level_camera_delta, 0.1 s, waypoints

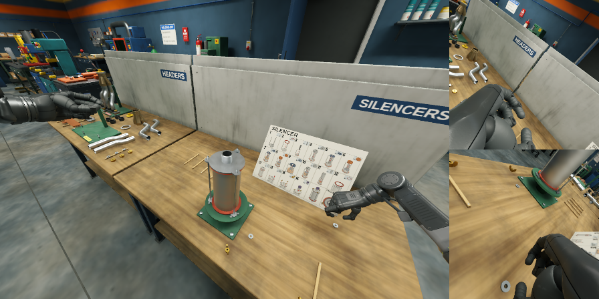R 452 575 361, 0 100 0, -98 0 21, 17, tips 17 24 106, 17 69 108, 6 43 74, -10 40 66, -21 39 60. L -360 158 454, 85 34 40, 42 0 -91, 7, tips 18 -31 107, 18 -63 108, 7 -44 74, -10 -40 66, -22 -39 59. Base. Head -5 31. Camera 628, 0 56 83, 100 0 0

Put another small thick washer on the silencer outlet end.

R513513496500500500501t500500500i500500500m500500498r500500500l500500500 L499500500500500500501t500501499i501500500m500500500r500500500l500500500 B500500500 E505500
